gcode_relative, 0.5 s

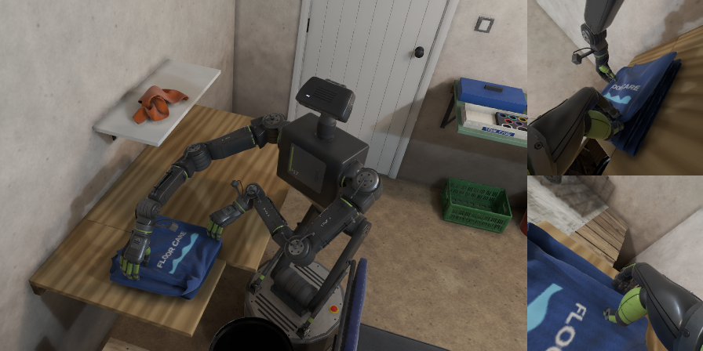R 695 -201 66, 5 2 -100, 90 44 5, 45, tips 15 17 124, 21 77 125, 4 77 126, -12 77 122, -27 79 109. L 409 -160 80, 38 -8 -92, -90 18 -39, 0, tips 15 -37 125, 22 -52 126, 3 -52 125, -13 -48 122, -28 -49 109. Base. Camera 1115 698 1327, -57 -51 -65, -71 70 7

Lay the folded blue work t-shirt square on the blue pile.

T1 G91 G1 X-0.4 Y-0.4 Z-1.4 A0.0 B0.0 C0.0 S42.4
T1 M100 (thumb) -0.1 2.1 0.0
T1 M100 (index) 0.0 -2.1 0.0
T1 M100 (middle) 0.0 -3.1 -1.0
T1 M100 (ring) 0.0 -2.2 0.0
T1 M100 (little) -0.1 -3.2 0.0
T2 G91 G1 X0.0 Y0.0 Z0.0 A0.0 B0.0 C0.0 S0.0
